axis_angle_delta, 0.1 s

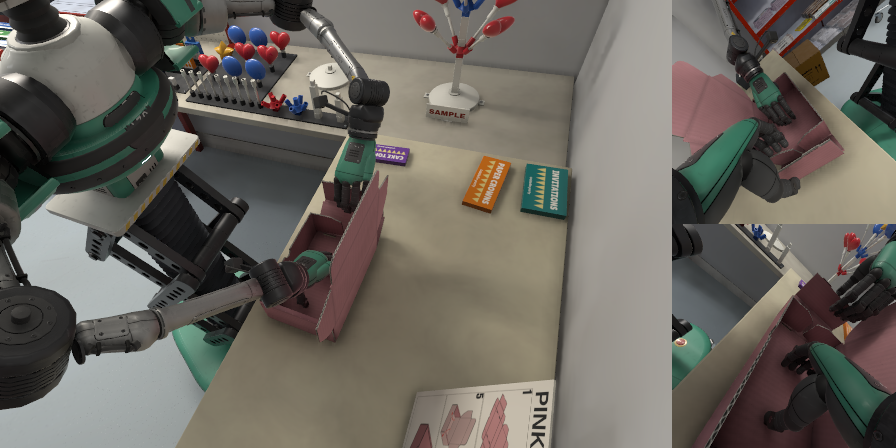R 395 -36 17, 5 1 -100, 5 100 1, 72, tips 15 2 124, 21 87 125, 4 91 125, -13 91 122, -27 91 108. L 418 153 112, 0 2 -100, 3 100 2, 48, tips 15 -15 124, 21 -78 125, 4 -78 125, -12 -78 122, -28 -81 109. Base. Camera 670 -374 773, -30 53 -79, 92 37 -11

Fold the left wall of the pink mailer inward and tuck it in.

right position: -0.2 -0.2 -1.2; rotation: -0.11 0.92 0.38 0.2; gripper: 7.2; thumb: 0.0 0.3 0.1; index: -0.1 0.2 0.0; middle: 0.0 -0.1 0.0; ring: 0.0 0.0 0.0; little: -0.1 0.1 0.0
left position: 0.1 -0.3 1.3; rotation: 0.99 -0.11 -0.04 1.5; gripper: 4.7; thumb: 0.0 0.0 0.0; index: 0.0 0.0 0.0; middle: 0.0 0.0 0.0; ring: 0.0 0.0 0.0; little: 0.1 0.1 0.0
